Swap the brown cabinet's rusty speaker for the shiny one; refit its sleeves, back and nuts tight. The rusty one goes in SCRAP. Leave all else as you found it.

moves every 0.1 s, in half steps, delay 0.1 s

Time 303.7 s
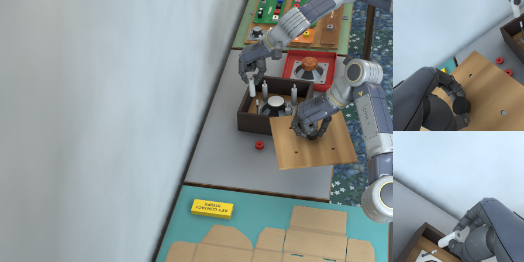C543 R520783605495600501405495530003t515534624i516561625m507545563r490542556l478542551e595741660 L554777538500600500599500483024t515473624i524434625m507434625r489457556l478458551e584761464

R510516499500502498500
R504512499
hold
R502498500
hold
hold
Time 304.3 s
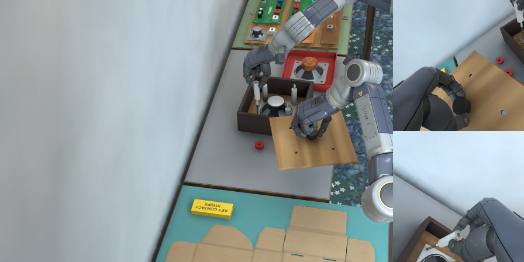C543 R522786605496600501405496532003t516535624i516561625m507545563r490542556l478542551e595742660 L554777538500600500599500483024t515473624i524434625m507434625r489457556l478458551e584761464

R504502501503500504500
R504506501505500505500
R504508499503500506500
R504510499
R502510502
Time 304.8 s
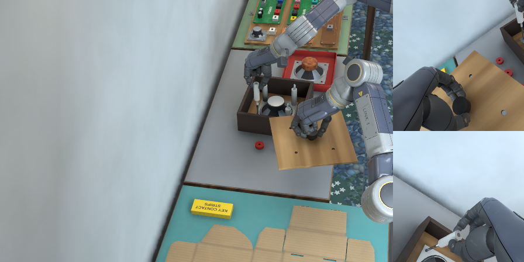C543 R522787605493600503405492531003t516535624i516561625m507545563r490542556l478542551e595742660 L554777538500600500599500483024t515473624i524434625m507434625r489457556l478458551e584761464

R502508502
hold
R502500500
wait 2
R504508499502500502500
R504518499
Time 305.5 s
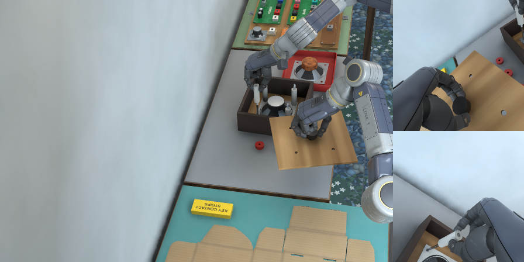C543 R522789605493600503405492531003t516535624i516561625m507545563r490542556l478542551e595744661 L554777538500600500599500483024t515473624i524434625m507434625r489457556l478458551e584761464

R502530500e500510500
R502542502
R502548502
R502548502
R502542502
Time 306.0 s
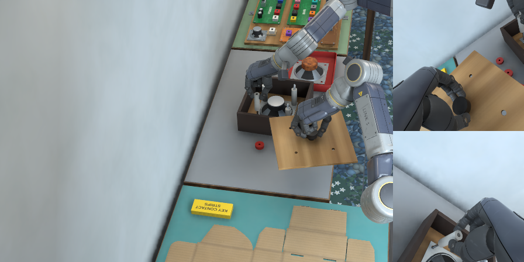C543 R522799605492600504405491531003t516535624i516561625m507545563r490542556l478542551e596748660 L554777538500600500599500483024t515473624i524434625m507434625r489457556l478458551e584761464

R502534502
R502526502e499508496
R502516500
R502506500
hold
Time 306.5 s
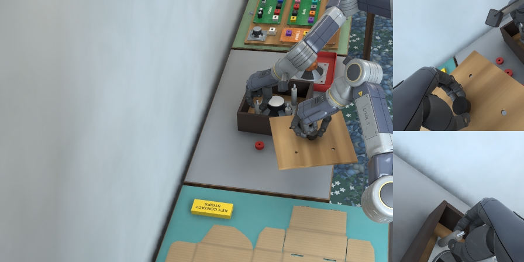C543 R522808605492600504405491531003t516534624i516561625m507545563r490542556l478542551e596752660 L554777538500600500599500483024t515473624i524434625m507434625r489457556l478458551e584761464

hold
Rt501506498i500494498
R502498502t500501500i500499500
R502496502t500498500i500501500
R502494502t500497500i500503500
R502486500t500497500i500504500
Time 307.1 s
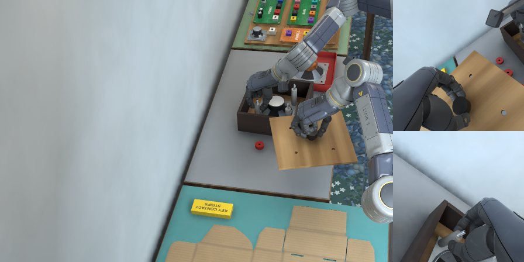C543 R522808605492600504405491531006t515533625i516562626m507545563r490542556l478542551e596752660 L554777538500600500599500483024t515473624i524434625m507434625r489457556l478458551e584761464

R502474500t500494500i500506500m500500502r500499502l500499501
R504454499i500504500m500498506r500497503l501497503
R508438503m500498507r500499506l500499504e501470506
R531442516500494498500t500493500i500505500m499499507r500500504l500499503e518468528 L501498506e496490501
R557456530500486498500t500494500m499500505r500499503l501500505e541478551 L500500512e492480501
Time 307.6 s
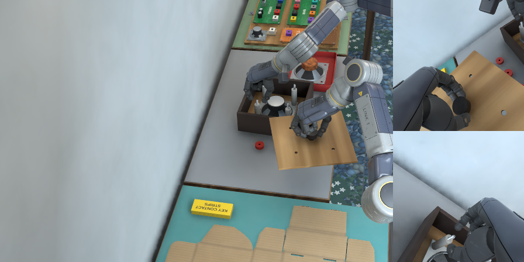C543 R523798605492600504405491531014t515526624i516568626m507543568r490540560l478540554e596748661 L554777538500600500599500483024t515473624i524434625m507434625r489457556l478458551e584761464

R577476544500482498500m500500502r500500502l501499504e562492566 L499500524500502500500e486474504
R588490550497482496500i499501500m500500502r500500502l501500504e577500572 L497502535500506500500e480478519
R592498552497480496500r500500502l500500502e588504568 L492504546500506500500e472490532
R592498550499480496500r500500502e598504563 L490506556500508500500e466494545
R592498548499480496500e605502554 L487506566500510502500e463494554
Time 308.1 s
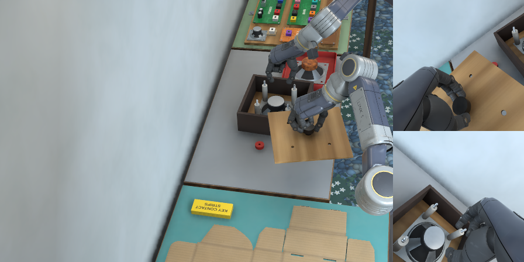C543 R543792616494600502401493516022t515521624i515573626m506543574r490540564l479539559e615745679 L552778546500600500598500480024t516473624i524434625m507434625r489457556l478458551e580756467

R592498548499480496500e616502546 L484508575502510502500e464494558
R592498550499480496500r500500501e624504537 L485508579502510500500e466494559
R590496550499480494500e633504526 L485510579500512500500e468496563
R590496548499480494500e641502511 L483510581500512502500e471496565
R589498546499480496500e643502496 L483508581502512502500e477498564
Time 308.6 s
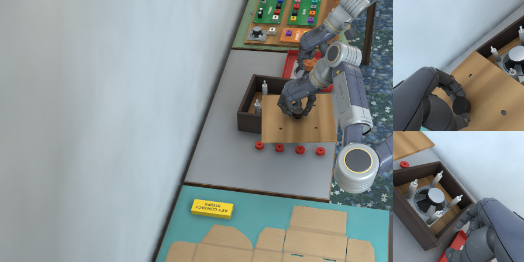C543 R569791630497600501400497496022t515521624i515573626m506543574r490540566l479539560e649746691 L548781567501600500595499470024t516473624i524434625m507434625r489457556l478458551e570754484

R581498543499482496500e631504486 L485508579502512502500e483504563
R568496535500486498500e608504477 L483508577502512502500e487512568
R546498524500490498500 L483508577502510500500e489508568
R528500514502492498500 L483510579502510500500e491498566
R513500506 L483510577502512502500
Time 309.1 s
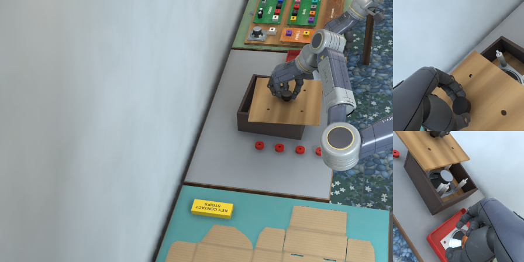C543 R589791641499600500402499481022t515521624i515573626m506543574r490540566l479539560e682747686 L543784590501600501592500460024t516473624i524434625m507434625r489457556l478458551e565755503

L484508573502512502500
L487508564502510502500
L489510554502508502500
L495518535
L498524516500502500500
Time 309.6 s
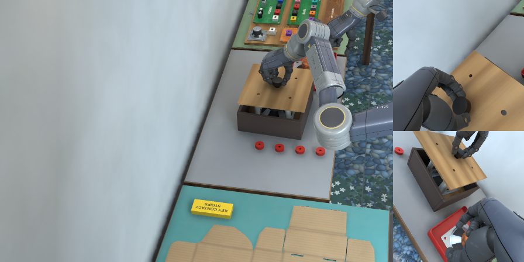C543 R590791642499600501402500480022t515521624i515573626m506543574r490540566l479539560e684747686 L538788610500600502587501451024t516473624i524434625m507434625r489457556l478458551e564755519

R502498498 L499520504e501504506
L500512498e500500498
L501504496502500502500
hold
hold
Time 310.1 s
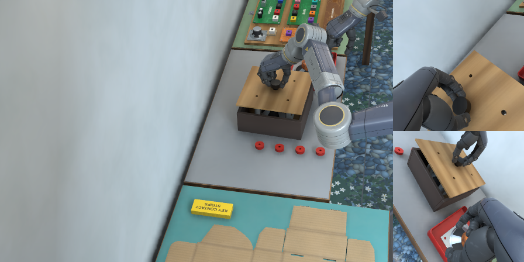C543 R590791642500600501402500480022t515521624i515573626m506543574r490540566l479539560e684747686 L537793612500600502586501450024t516473624i524434625m507434625r489457556l478458551e565756520

Lt502479494
hold
hold
hold
R503500495 L501496496
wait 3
L502502498500500498500
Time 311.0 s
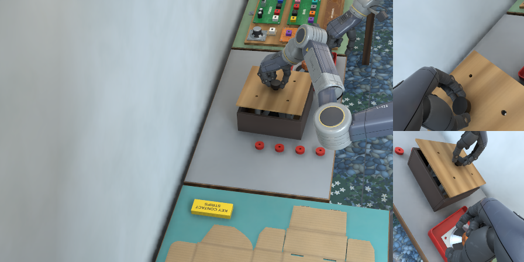C543 R590791642500600501402500480022t515521624i515573626m506543574r490540566l479539560e684747686 L537793612500600502586501450024t516473624i524434625m507434625r489457556l478458551e565756520

L501506496
L501508496
L502508498
L504510497
L504508497
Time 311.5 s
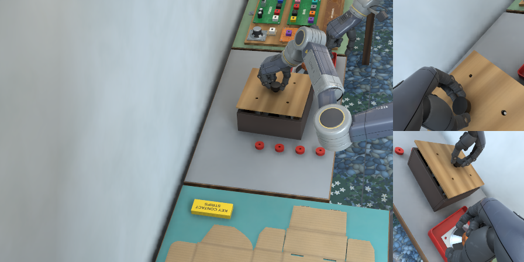C543 R590791642500600501402500480022t515521624i515573626m506543574r490540566l479539560e684747686 L537795612501600502586500450024t516473624i524434625m507434625r489457556l478458551e565758520

L502504498
L500498498500500500500
hold
L502496498
hold
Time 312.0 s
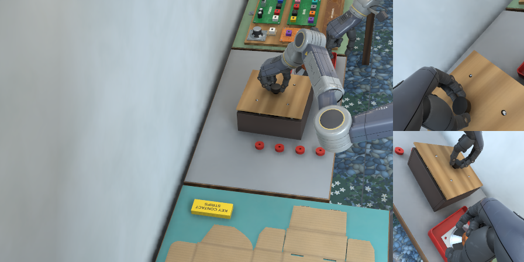C543 R590791642500600501402500480022t515521624i515573626m506543574r490540566l479539560e684747686 L537796612501600502586500450024t516473624i524434625m507434625r489457556l478458551e565758520

L502504498
L502510498
L502514498
L502512498
L502506498
hold
